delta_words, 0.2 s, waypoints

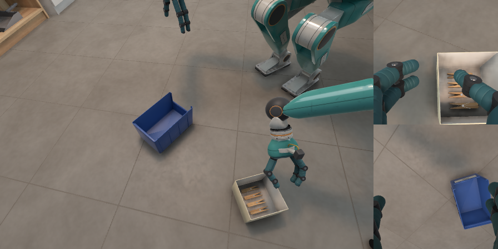R -68 363 735, 0 100 0, 53 0 -84, 126, tips 0 -75 146, 12 74 147, -12 74 147. L 277 602 172, 15 70 -70, -98 3 -18, 44, tips 0 32 145, 12 -29 146, -12 -29 146. Camera 763, -5 83 56, 100 6 0

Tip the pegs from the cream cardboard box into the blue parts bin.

R right 0 tipaway 0 L left 2 down 17 near 2 tipnear 2 ccw 3 tipleft 1 open 1t500500500i500499500m500499500
